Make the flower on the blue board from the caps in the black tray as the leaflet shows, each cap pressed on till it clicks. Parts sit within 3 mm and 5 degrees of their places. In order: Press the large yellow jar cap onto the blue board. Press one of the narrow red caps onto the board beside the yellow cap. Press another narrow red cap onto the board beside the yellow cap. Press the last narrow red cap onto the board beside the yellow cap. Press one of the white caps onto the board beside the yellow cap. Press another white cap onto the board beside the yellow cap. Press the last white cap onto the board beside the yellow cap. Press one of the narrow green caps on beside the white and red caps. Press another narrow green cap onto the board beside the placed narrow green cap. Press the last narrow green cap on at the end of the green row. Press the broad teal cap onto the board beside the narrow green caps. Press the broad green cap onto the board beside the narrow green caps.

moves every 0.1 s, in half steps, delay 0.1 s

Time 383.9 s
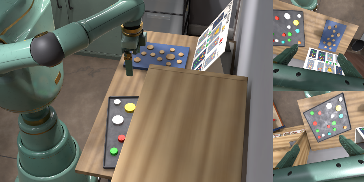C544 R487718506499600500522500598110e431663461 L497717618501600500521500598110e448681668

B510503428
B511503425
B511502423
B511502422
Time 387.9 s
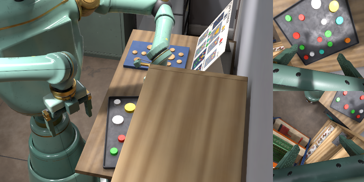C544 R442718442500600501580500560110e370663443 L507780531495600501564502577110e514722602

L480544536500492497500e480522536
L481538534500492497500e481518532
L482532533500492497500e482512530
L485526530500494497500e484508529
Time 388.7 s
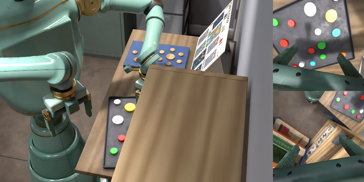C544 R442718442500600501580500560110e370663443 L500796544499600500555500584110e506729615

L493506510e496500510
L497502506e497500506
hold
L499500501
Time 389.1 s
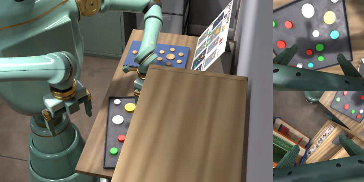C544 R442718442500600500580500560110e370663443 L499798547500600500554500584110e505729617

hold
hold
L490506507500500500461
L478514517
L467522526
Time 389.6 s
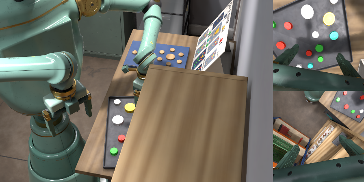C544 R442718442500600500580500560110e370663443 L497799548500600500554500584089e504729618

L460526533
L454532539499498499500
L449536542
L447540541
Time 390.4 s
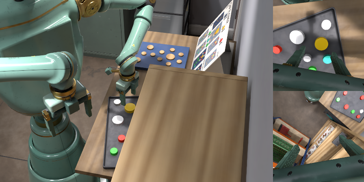C544 R442718442500600500580500560110e370663443 L479815563500600500553500585071e499729626

L493520504
L496512502
hold
hold
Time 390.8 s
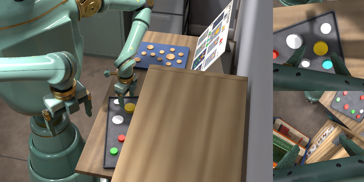C544 R442718442500600500580500560110e370663443 L477819564500600500553500585071e497732626

hold
L507510501
L513522504
L513526504
L511526503
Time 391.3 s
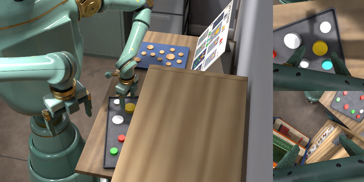C544 R442718442500600500580500560110e370663443 L479821565500600500553500585071e496733626

L509530503
L503532500
L500528500
L500522500
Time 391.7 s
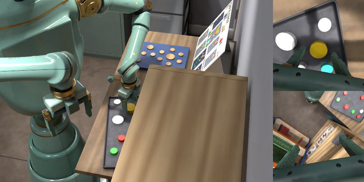C544 R442718442500600500580500560110e370663443 L481828565500600500553500585071e494737626

L499514501
L500504500
hold
L499498499500500500460
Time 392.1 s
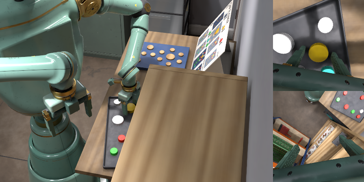C544 R442718442500600500580500560110e370663443 L481832565500600500553500585071e493739625

L500498500500500500460
L500500500500500500460
L499500501500500500490
L499498501500500500490
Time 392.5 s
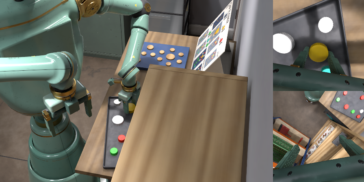C544 R442718442500600500580500560110e370663443 L481832565500600500553500585051e493739625

L500500500500500500490
L500500500
hold
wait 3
L500480500
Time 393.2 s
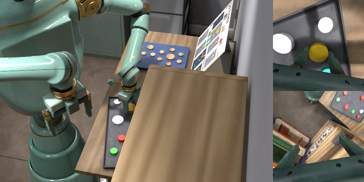C544 R442718442500600500580500560110e370663443 L481832565500600500553500585051e493739625

L501460501
L506446511
L513438524
L528446549500502500500
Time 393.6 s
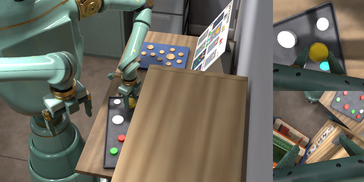C544 R442718442500600500580500560110e370663443 L482822567500600500553500585051e496733627

L541462573
L547478584
L550490587501502501500
L552498588
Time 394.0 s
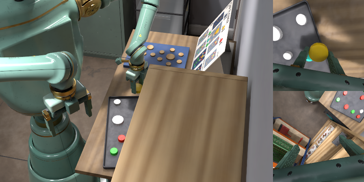C544 R442718442500600500580500560110e370663443 L491815582500600499554500584051e505707627

L553500589500502500500
L552498591500502500500
L550498589500502500500
L549500588501502499500
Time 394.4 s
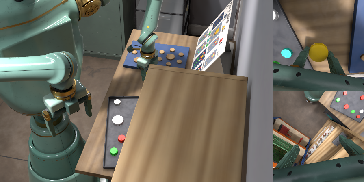C544 R442718442500600500580500560110e370663443 L502815602500600500556500583051e508691622

L550500589501502499500
L552500588
L552500588500502500500
L552500588501504499500
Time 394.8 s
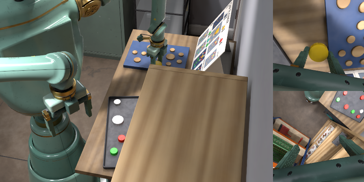C544 R442718442500600500580500560110e370663443 L514815622500600500557500582051e509688621

L549500588
L549500585
L546502580500502500500
L538508567
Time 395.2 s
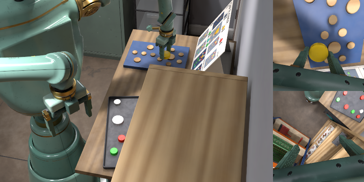C544 R442718442500600500580500560110e370663443 L525815641500600500559500581051e509692621

L530512553501502499500
L519516535
L510516518
L504510507
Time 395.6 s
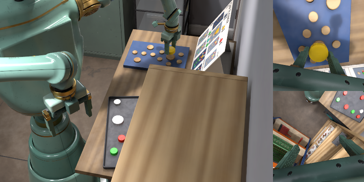C544 R442718442500600500580500560110e370663443 L531818651500600500560500580051e507699625

hold
L499500499500502500500
hold
L500500500
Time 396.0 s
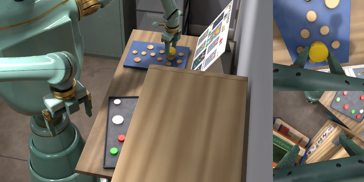C544 R442718442500600500580500560110e370663443 L531819651500600500561500580051e506701626

L500510497
L498522496
L498524496
L499524499
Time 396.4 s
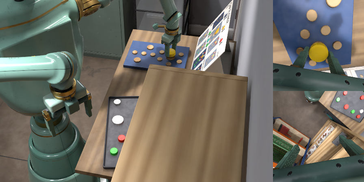C544 R442718442500600500580500560110e370663443 L531822651500600500561500579051e505703627

L500522500
L500520500
L499518499
L499516499
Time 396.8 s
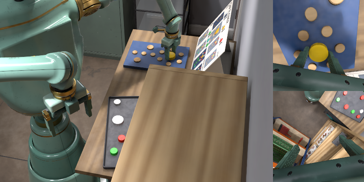C544 R442718442500600500580500560110e370663443 L531827651500600500561500580051e502708630

L499514499
L497518500
hold
L497518500
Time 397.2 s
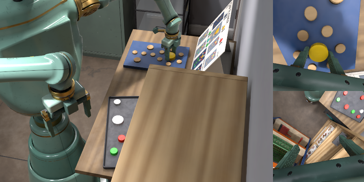C544 R442718442500600501580500560110e370663443 L531827651500600500561500579051e501710631

hold
hold
L499506501
L500498500
L500496500
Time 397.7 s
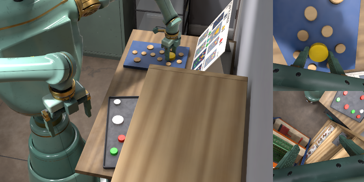C544 R442718442500600500580500560110e370663443 L531827651500600500561500580051e502710631

hold
hold
hold
hold
L500498500500500500514
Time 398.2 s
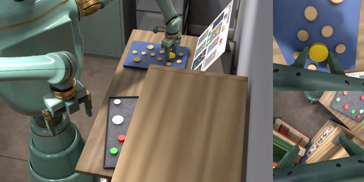C544 R442718442500600500580500560110e370663443 L531827651500600500561500580051e502709630

L500498500500500500509
hold
hold
L500498500
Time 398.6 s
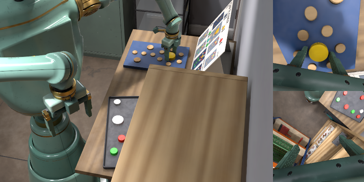C544 R442718442500600500580500560110e370663443 L531827651500600500561500580060e502709631

L500482500
L497464497
L482460475
L466466454499498501491
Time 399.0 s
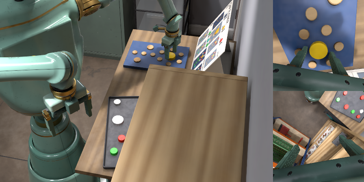C544 R442718442500600500580500560110e370663443 L531823650500600500561500580060e504705628

L452478435
L440488421
L434496415500498500500
L436498414
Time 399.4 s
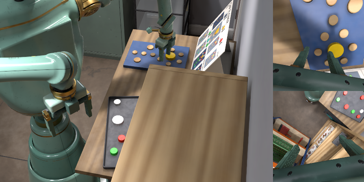C544 R442718442500600500580500560110e370663443 L521818637500600500560500580051e509694622

L439498414
L439500414
L437500412499498501500
L441500411
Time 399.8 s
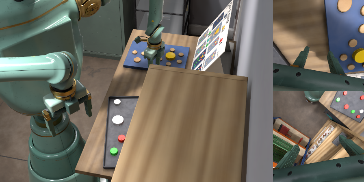C544 R442718442500600500580500560110e370663443 L508818618500600500559500581051e507691625

L446500409
L448500406500498500500
L451500406
L455498405500498500500
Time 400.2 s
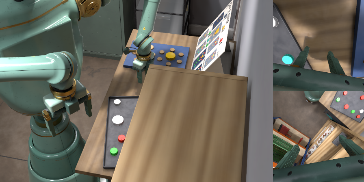C544 R442718442500600500580500560110e370663443 L495818597500600500558500582051e506698626

L460498403
L462500400
L465500400499498501500
L469500399
